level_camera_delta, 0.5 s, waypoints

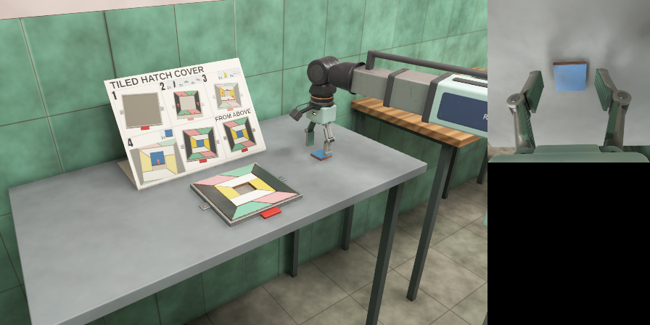R 211 505 1049, 0 100 0, -54 0 84, 64. Base. Camera 1384, -1 47 88, 100 3 0

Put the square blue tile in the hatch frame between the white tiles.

R513504509501500499500
